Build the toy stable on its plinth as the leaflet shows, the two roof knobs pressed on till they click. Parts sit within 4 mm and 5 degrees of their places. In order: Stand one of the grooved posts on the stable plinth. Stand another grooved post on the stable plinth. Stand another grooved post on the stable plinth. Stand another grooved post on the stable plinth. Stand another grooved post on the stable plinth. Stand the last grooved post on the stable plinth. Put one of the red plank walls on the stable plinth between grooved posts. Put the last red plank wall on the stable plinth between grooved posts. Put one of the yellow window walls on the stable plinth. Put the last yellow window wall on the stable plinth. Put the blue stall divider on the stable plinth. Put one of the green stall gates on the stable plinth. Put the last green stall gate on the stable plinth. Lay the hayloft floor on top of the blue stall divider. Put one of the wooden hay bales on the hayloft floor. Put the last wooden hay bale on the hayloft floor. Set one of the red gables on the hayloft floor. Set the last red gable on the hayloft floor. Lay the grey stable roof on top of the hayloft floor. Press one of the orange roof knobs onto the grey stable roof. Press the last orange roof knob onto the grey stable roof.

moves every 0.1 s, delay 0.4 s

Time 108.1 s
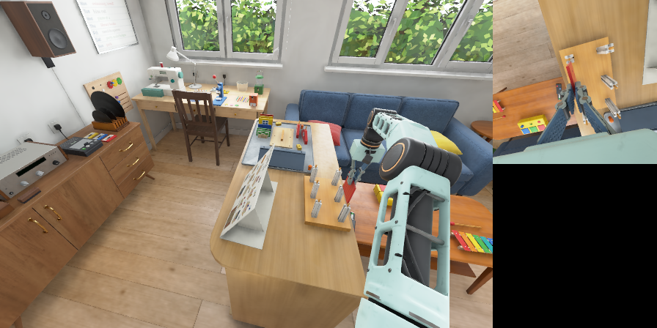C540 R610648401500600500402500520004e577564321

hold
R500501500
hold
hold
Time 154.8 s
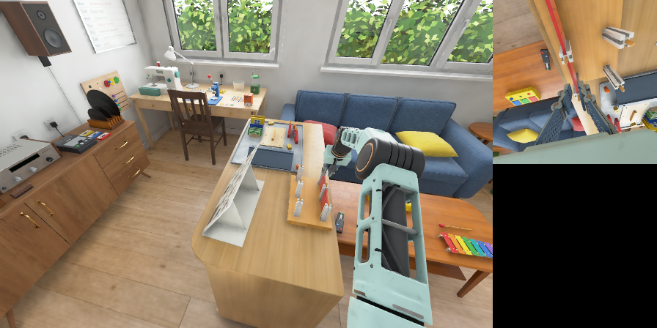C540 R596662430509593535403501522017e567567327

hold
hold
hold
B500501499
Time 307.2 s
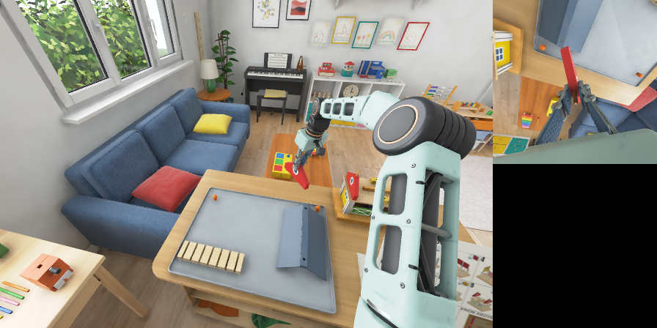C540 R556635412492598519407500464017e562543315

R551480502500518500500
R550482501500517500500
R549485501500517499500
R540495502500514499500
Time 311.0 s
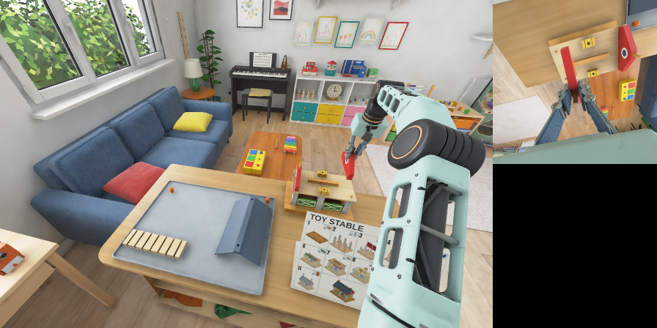C540 R606623414505598521403500522017e574553317

B500494500
hold
hold
R501505499
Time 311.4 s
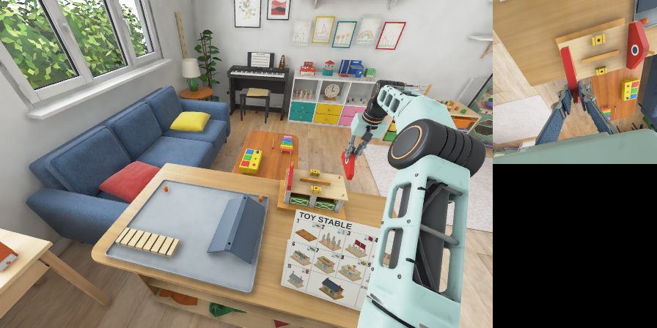C540 R606623414505598521403500522017e573553317

R502511498
R502516498500501500500
R501519499
R500521500
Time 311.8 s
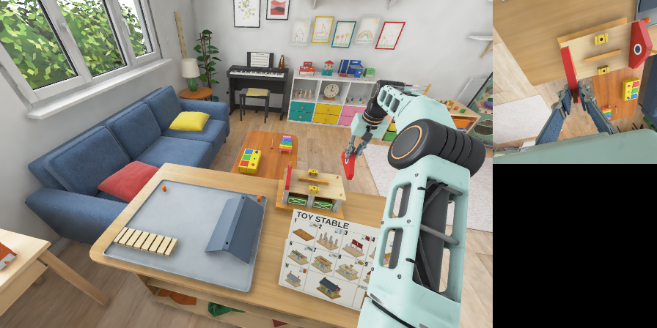C540 R606624414505598521403500522017e574553317

R500521500
R500520500
R500520499
R500520499
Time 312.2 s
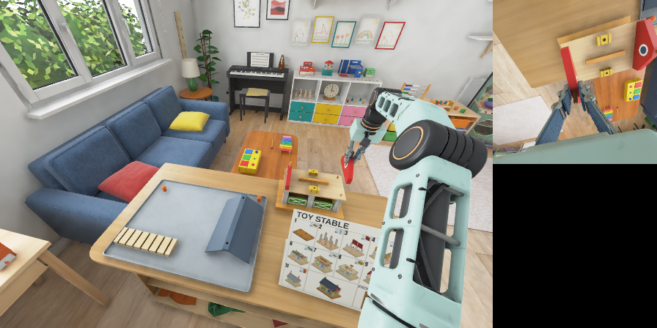C540 R607631413505598520403500523017e575554317

R500520499
R500515500
R500511500
R500506500
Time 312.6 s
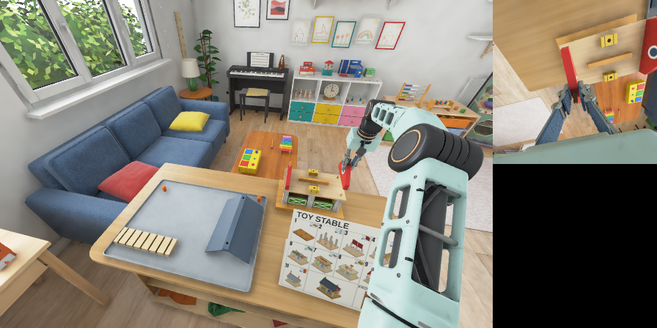C540 R607639413505598520403500523017e575556317

hold
R500499500
hold
hold
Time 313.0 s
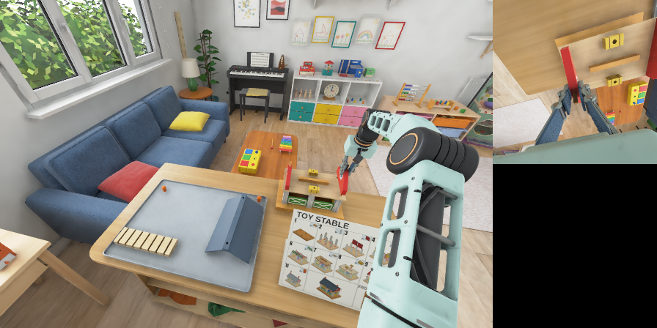C540 R607646413505598520403500523017e576558318

hold
R500500500
R501501500500499500500
R501503500
R501505500
R500505500
R500505500
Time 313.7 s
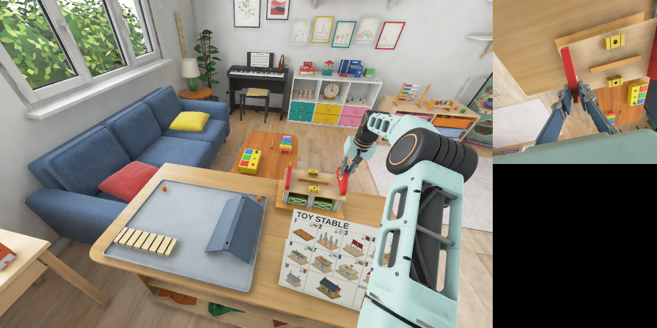C540 R607647413505598521403500523017e576558318

R500505500
R500506500
R500506499
R500505499
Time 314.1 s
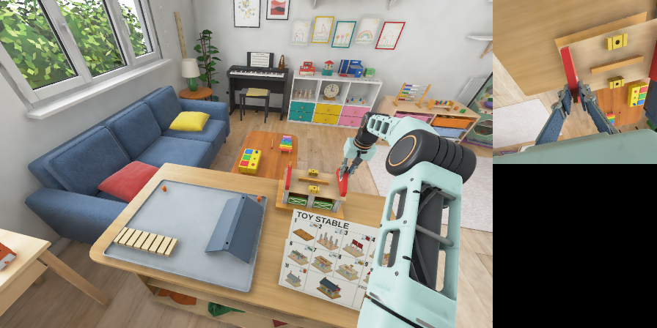C540 R607649413505598521403500522017e576559319

R500503500
hold
hold
hold
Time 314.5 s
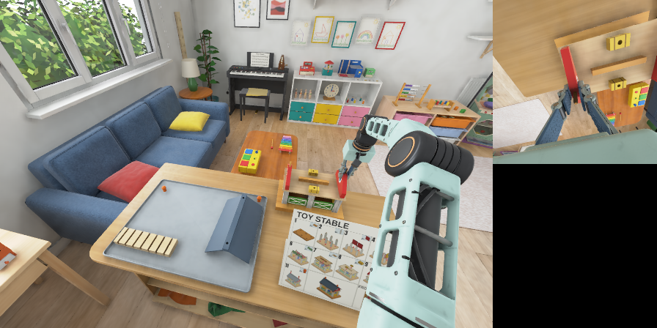C540 R607652413505598521403500522017e577560319

R500500500500500500512
hold
hold
hold
R500496500
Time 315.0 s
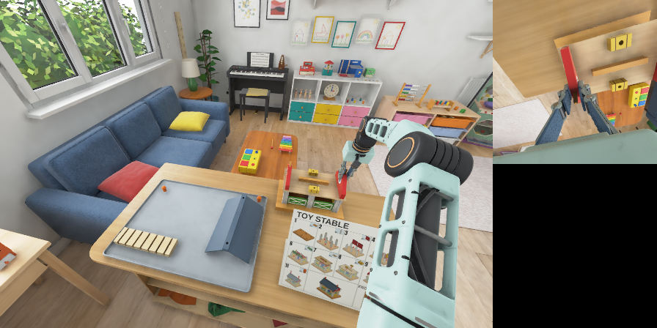C540 R607652413505598521403500522017e577560319

R500489500
R499477500
R498464499
R490460498
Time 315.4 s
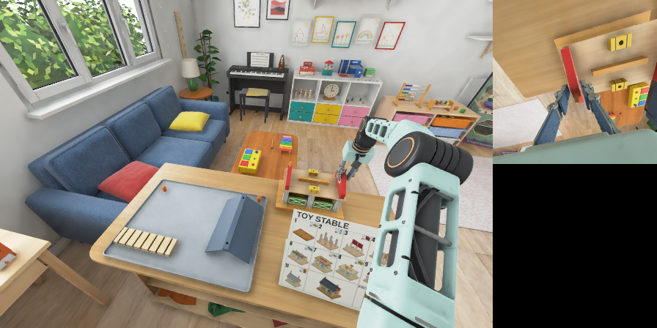C540 R607652413505598521403500522029e577560319

R477467494
R463481490499500500513
R452495487
R447506486
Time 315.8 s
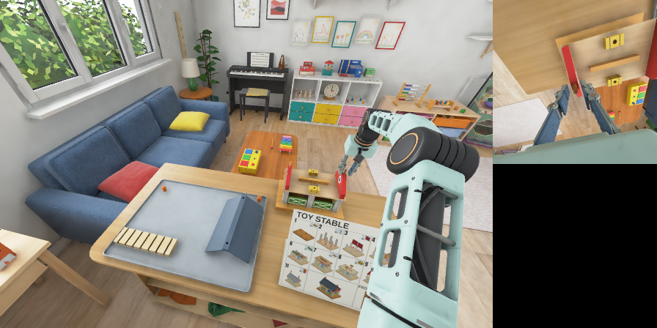C540 R607643413505598521403500522029e575556318

R447511486
R447513485498501501500e481485494
R447513485497501501500
R447513485496500501500
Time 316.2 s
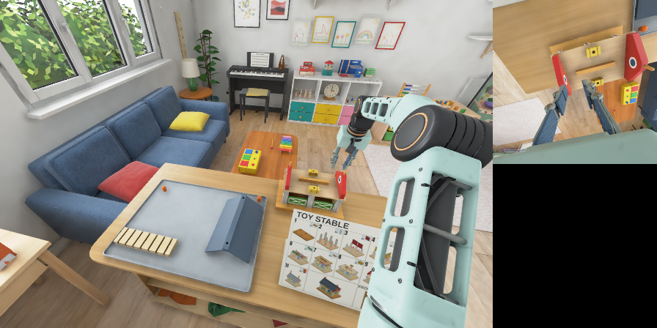C540 R592634409505598521403500522042e568544313

R447513485495500502500
R448513486495501502500
R447513486495501501500
R447513486495500501500
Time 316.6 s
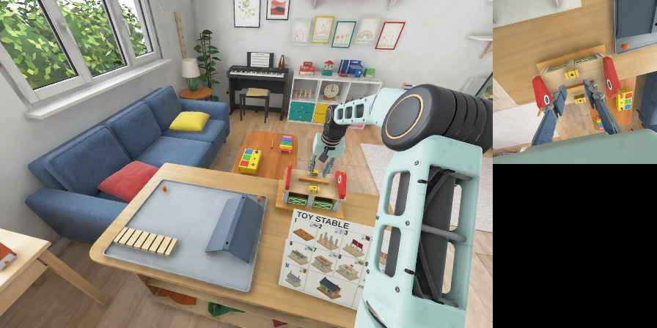C540 R569639403505598519403500523042e559536310

R447513485496500502500
R447514485496500502500
R447513486496500501500
R447513486495500501500
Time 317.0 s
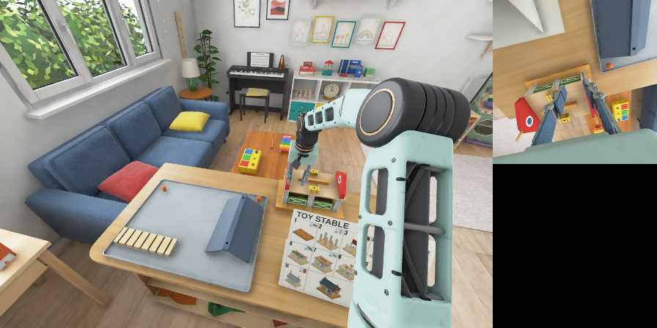C540 R543646396503599511403501524042e546535312

R448513485495501501500
R448516485496501501500
R449518486498500501500
R453524488499500501500e480513509
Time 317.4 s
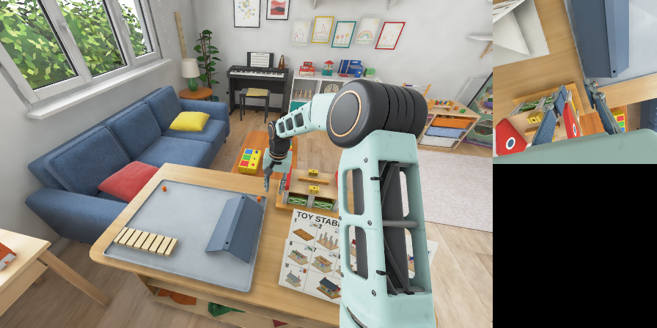C540 R522651391502600506403500524042e539536314

R459531489
R471534492
R482533495
R492527498
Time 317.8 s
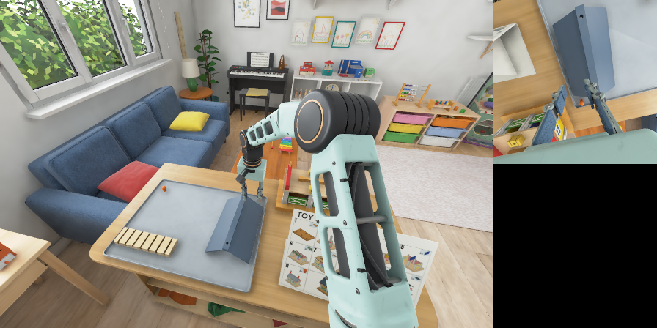C540 R500658385501600500403501525042e528540317

R498519499
R499510500
hold
hold
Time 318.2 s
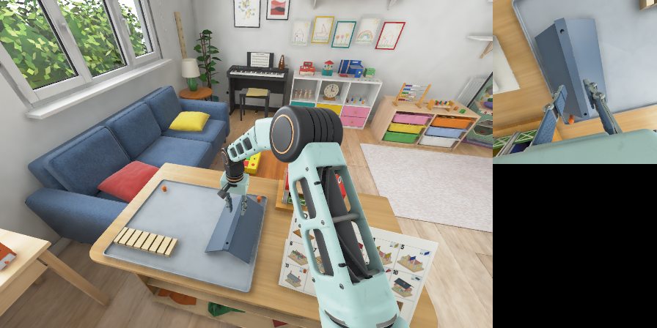C540 R486672381501600500403501525042e520548322

hold
hold
R500506499
R500511498
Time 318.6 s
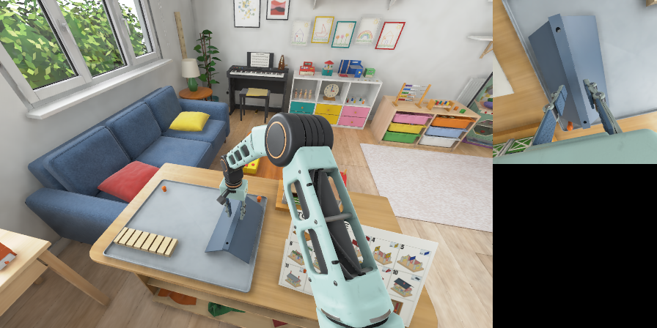C540 R485678381500600500403500525042e519551324

R500512499
R500510500500501500500
hold
hold
